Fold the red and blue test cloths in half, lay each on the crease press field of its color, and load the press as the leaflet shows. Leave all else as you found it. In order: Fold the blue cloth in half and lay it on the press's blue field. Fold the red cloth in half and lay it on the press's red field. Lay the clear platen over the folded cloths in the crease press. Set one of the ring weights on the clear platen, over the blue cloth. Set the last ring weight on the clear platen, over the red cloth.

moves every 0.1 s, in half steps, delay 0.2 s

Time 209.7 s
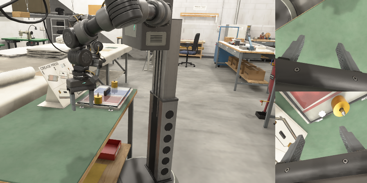C518 R423592593485594469590500457076e388503652 L444588458500600500422500437069e489489429

hold
hold
hold
hold
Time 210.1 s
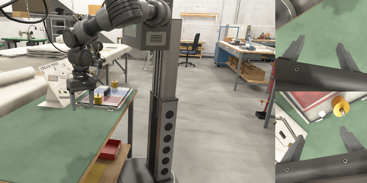C518 R423592593485594469590500457076e388503652 L444588458500600500422500437069e489489429

hold
hold
hold
hold
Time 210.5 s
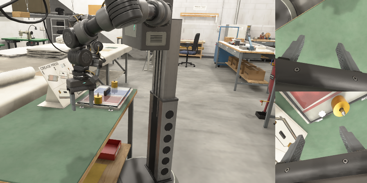C518 R423592593485594469590500457076e388503652 L444588458500600500422500437069e489489429

done
